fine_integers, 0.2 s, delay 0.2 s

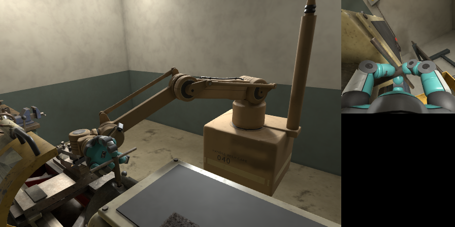R 750 -86 1307, 6 100 6, 86 -9 50, 17, tips 0 -18 109, 17 10 111, -16 9 110. Camera 1040 386 1623, -70 -63 -34, -65 76 -5
75035,-8610,130683,-9395,-15063,-16676,1681,0,-1795,10854,1741,1005,11108,-1590,918,11049

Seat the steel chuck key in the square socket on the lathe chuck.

74998,-8684,130419,-9390,-15066,-16679,208,100,-1194,10441,141,105,9407,-191,418,9749
